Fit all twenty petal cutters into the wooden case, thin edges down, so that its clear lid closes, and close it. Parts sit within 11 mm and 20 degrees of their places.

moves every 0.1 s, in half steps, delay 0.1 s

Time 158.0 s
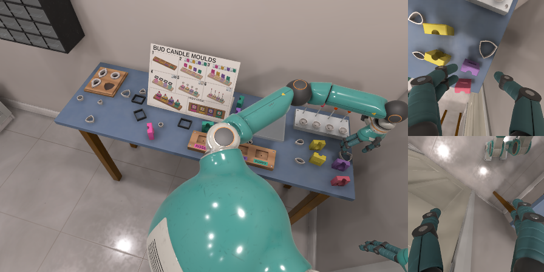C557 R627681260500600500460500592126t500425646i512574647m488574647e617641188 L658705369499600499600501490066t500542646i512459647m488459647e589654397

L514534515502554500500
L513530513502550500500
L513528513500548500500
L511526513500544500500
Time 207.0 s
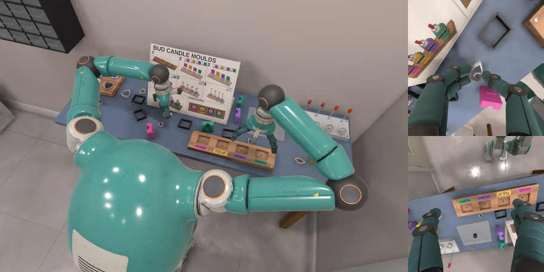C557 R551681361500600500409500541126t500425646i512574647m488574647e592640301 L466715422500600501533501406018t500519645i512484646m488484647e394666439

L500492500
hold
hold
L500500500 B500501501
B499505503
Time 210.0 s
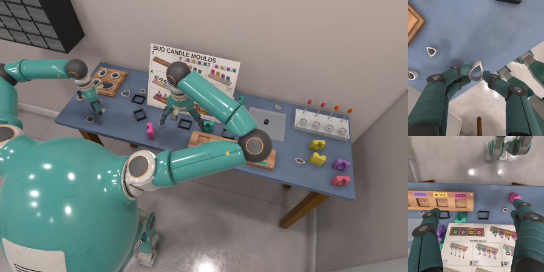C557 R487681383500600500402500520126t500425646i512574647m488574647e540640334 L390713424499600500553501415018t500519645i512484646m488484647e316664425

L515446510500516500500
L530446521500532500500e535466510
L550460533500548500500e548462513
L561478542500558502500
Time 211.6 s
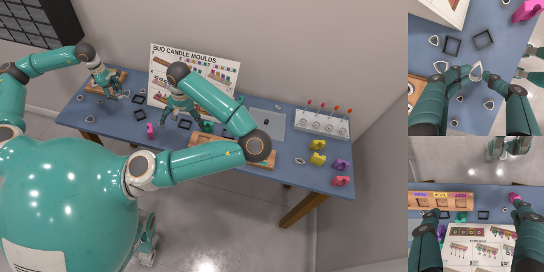C557 R487681383500600500402500520126t500425646i512574647m488574647e540640334 L410705439526597500496501400018t500519645i512484646m488484647e323667428

L496524500499500456500
L496526500499500456500
L496526500497500456500
L496526500497502454500
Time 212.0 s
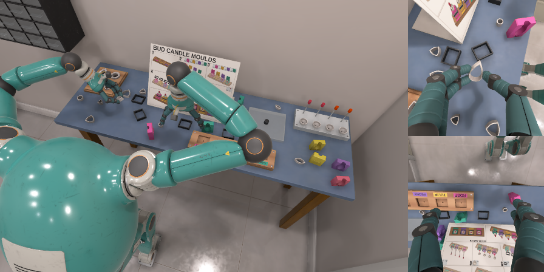C557 R487681383500600500402500520126t500425646i512574647m488574647e540640334 L410709439556583499497501400018t500519645i512484646m488484647e307677420

L498526498497502454500
L498524500497500456500e457550452
L498526500499500456500e465556451
L498526500499500456500
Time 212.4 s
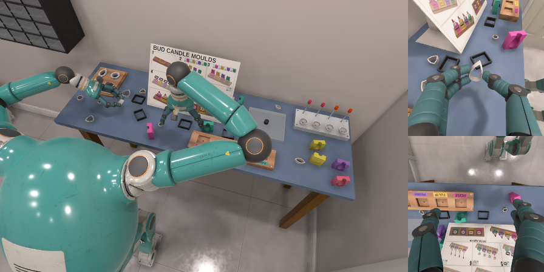C557 R487681383500600500402500520126t500425646i512574647m488574647e540640334 L410714438580560497496500400018t500519645i512484646m488484647e296688410

L498526500498500458500
L498526500498500464500
L500526502499500472500
L500524500500500480500
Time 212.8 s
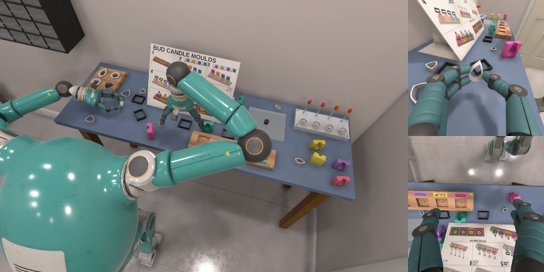C557 R487681383500600500402500520126t500425646i512574647m488574647e540640334 L409719438594534497497500400018t500519645i512484646m488484647e293704399

L500522500501500488500
L500520500
L502516500
L500512500
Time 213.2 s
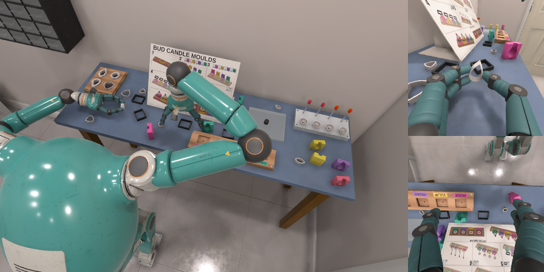C557 R487681383500600500402500520126t500425646i512574647m488574647e540640334 L409724439597524497497500400018t500519645i512484646m488484647e295713394

L500508500
L500506500i500506499m500508497
L500508500
L500512500
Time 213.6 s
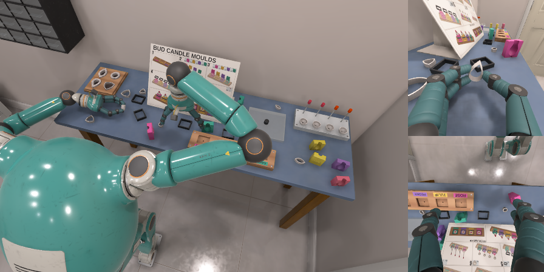C557 R487681383500600500402500520126t500425646i512574647m488574647e540640334 L410726439597524497497500400018t500519645i512484647m488484647e295714393

L500512500
L500510498
L500508498
L500506500
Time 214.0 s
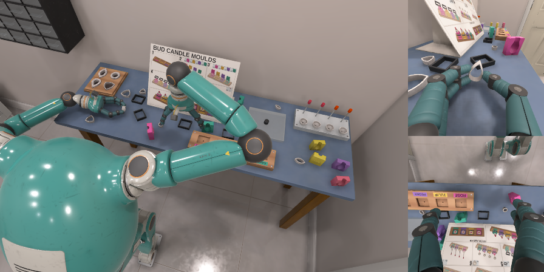C557 R487681383500600500402500520126t500425646i512574647m488574647e540640334 L409728439597524497497500400018t500519645i512484647m488484647e295716393

hold
hold
hold
L488500501t500495499i500503499m500504499
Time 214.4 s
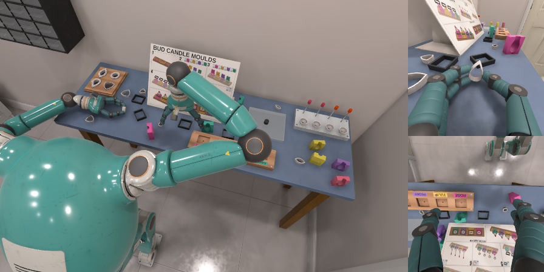C557 R487681383500600500402500520126t500425646i512574647m488574647e540640334 L409729438597524497497500400018t500519645i512484647m488484647e296716393

L476500501t500499500i500501500m500501500
L470498501t500501500i500498500m500498500
L470496501t500503500i500497500m500497500
L474494501t500504500i500496500m500496500
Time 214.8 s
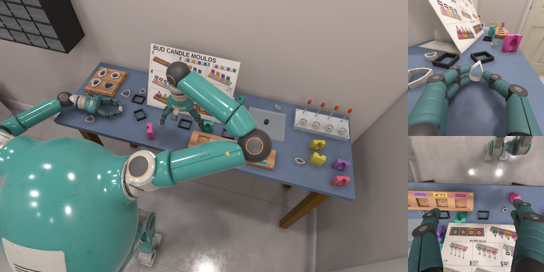C557 R487681383500600500402500520126t500425646i512574647m488574647e540640334 L405729439597524497497500400021t500521646i512482647m488483647e293715390

L478490500t500508500i500490500m500491500
L488486499m500490500
L498484500i500493499
L504486502
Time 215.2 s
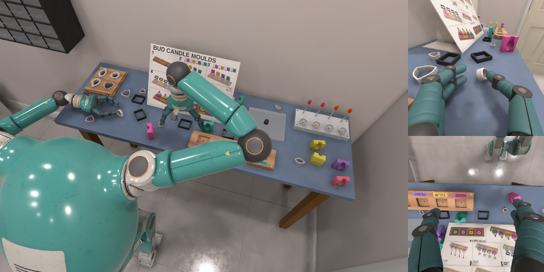C557 R487681383500600500402500520126t500425646i512574647m488574647e540640334 L401726439597524497497500400037t500528646i512474647m488474647e291714388

L504488500
L506486499t500501500
L506484499500500502500
L506484499499500508500e492466521
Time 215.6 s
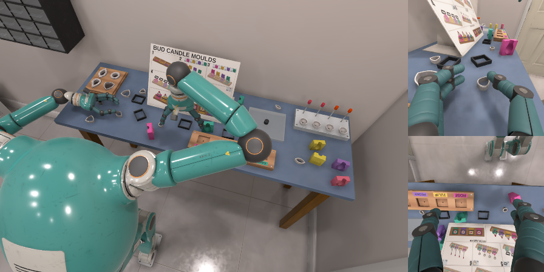C557 R487681383500600500402500520126t500425646i512574647m488574647e540640334 L402723439597525497497500400040t500529646i512472647m488471647e291712390

L506482499500500516500
L506478499501500524500
L506480499501500532500
L506480499502500538500
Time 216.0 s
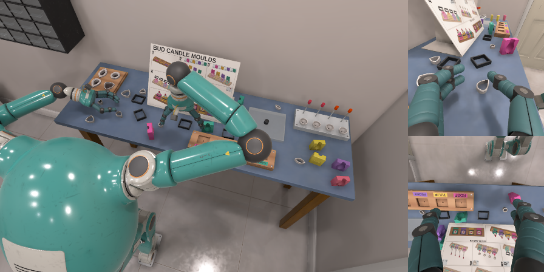C557 R487681383500600500402500520126t500425646i512574647m488574647e540640334 L403719439593538497497500400041t500530646i512472647m488471647e289703396

L506480499502500542500
L506482501501500544500
L504484502501500546500
L506484499503500546500
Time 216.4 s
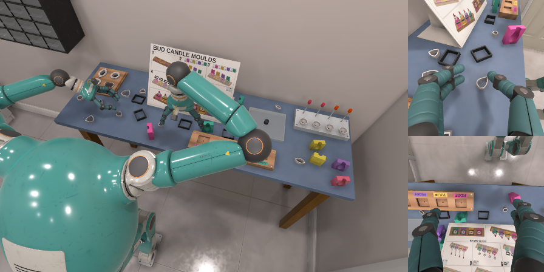C557 R487681383500600500402500520126t500425646i512574647m488574647e540640334 L404716439577564497496500400041t500530646i512472647m488471647e291687406

L506484499503498544500
L506486499501498544500
L506486499501500544500
L506486501503500546500
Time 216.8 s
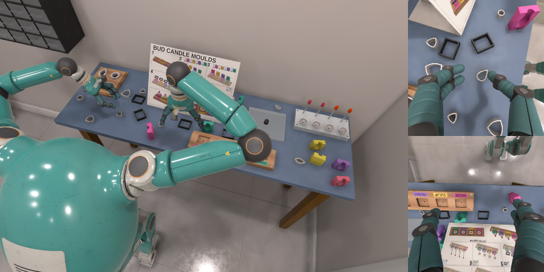C557 R487681383500600500402500520126t500425646i512574647m488574647e540640334 L405714439551586499497500400041t500530646i512472647m488471647e302678417

L506488499503500546500
L506492499501500544500
L506496499500500542500
L504500500502500536500
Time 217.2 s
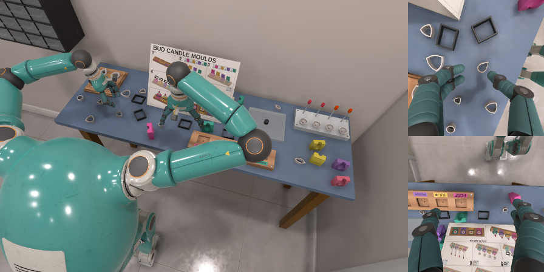C557 R487681383500600500402500520126t500425646i512574647m488574647e540640334 L405712439521598499496500400041t500530646i512472647m488471647e319670426

L502504500503500530500
L502508500502500520500
L502508500499500510500
L500508500498500504500
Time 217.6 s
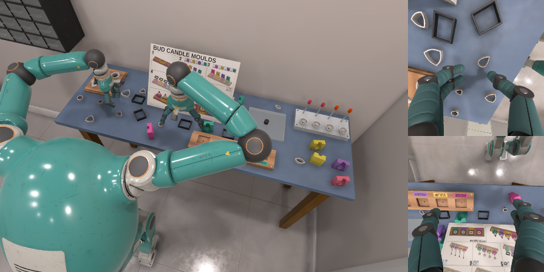C557 R487681383500600500402500520126t500425646i512574647m488574647e540640334 L405713439502600501496501400041t500530646i512472647m488471647e331667430

L500504500500500502500
L500502500
hold
L500502500
hold
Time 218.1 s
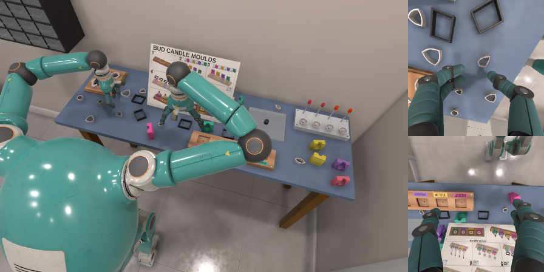C557 R487681383500600500402500520126t500425646i512574647m488574647e540640334 L405714439500600501496501400041t500530646i512472647m488471647e332667430

hold
L500500500500500502500
hold
L500500500500500500500
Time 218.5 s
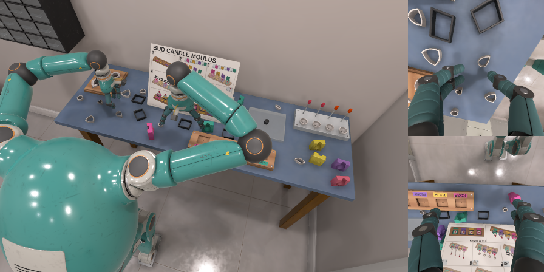C557 R487681383500600500402500520126t500425646i512574647m488574647e540640334 L405714439500600501496501400041t500530646i512472647m488471647e332667430

L500500498500498500500t500502500i500498500m500498500
L502506496500492500500
L501512494500480500500
L501514494500454500500
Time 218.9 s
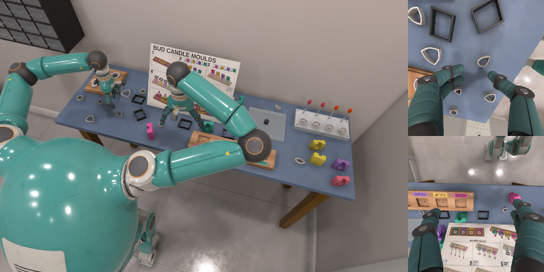C557 R487681383500600500402500520126t500425646i512574647m488574647e540640334 L405714438499600501499501400043t500531646i512470647m488470647e332667430

L502512496500430498500
L502510496500410498500
L500510496500398500500e500498500
L499510494500392500500
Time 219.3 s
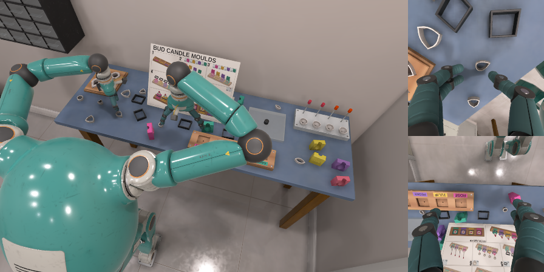C557 R487681383500600500402500520126t500425646i512574647m488574647e540640334 L405717437500600500544500410044t500531646i512470647m488469647e332669430

L501510494500394500500
L502512496500394498500
L502510496500392498500
L500508496500400500500
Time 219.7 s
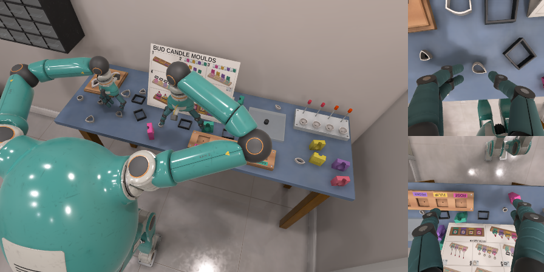C557 R487681383500600500402500520126t500425646i512574647m488574647e540640334 L406719436499600500595501468044t500531646i512470647m488469647e332669430

L502508496500410500500
L502508496500428500500
L500508496500444500500
L500510496500466500500
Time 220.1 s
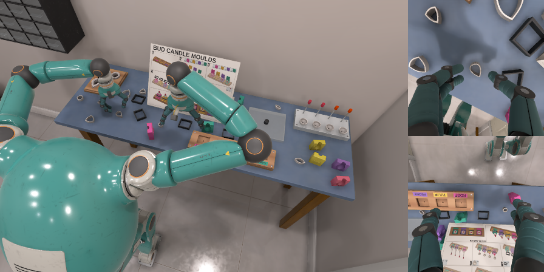C557 R487681383500600500402500520126t500425646i512574647m488574647e540640334 L406721435499600500594501533044t500531646i512470647m488469647e332671430

L500512498500484500500
L500510500500494500500
L500506500
L500502500500498500500
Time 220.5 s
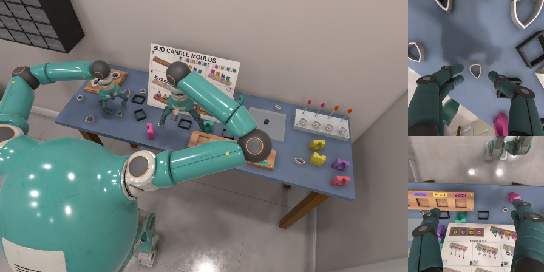C557 R487681383500600500402500520126t500425646i512574647m488574647e540640334 L406723435499600499587501549044t500531646i512470647m488469647e332672430

hold
hold
L502512498t500495500i500504500m500505500
L502524498500498500500t500494500i500505500m500506500
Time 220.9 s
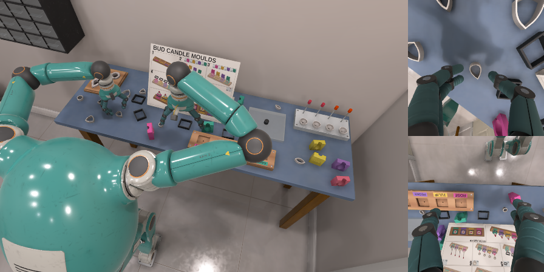C557 R487681383500600500402500520126t500425646i512574647m488574647e540640334 L406723435499600499587501549044t500531646i512470647m488469647e332672430

L502528498i500505500
L502524498500498500500t500494500i500505500m500506500
L500518498t500494500i500505500m500506500
L500512500t500494500i500505500m500506500
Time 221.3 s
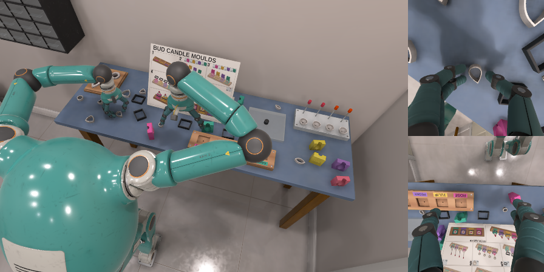C557 R487681383500600500402500520126t500425646i512574647m488574647e540640334 L406729434499600499586501551033t500525646i512475647m488475647e332675430

Lt500494500i500505500m500506500
L500502500t500494500i500505500m500506500
Lt500494500i500505500m500506500
Lt500498499i500501500m500502499
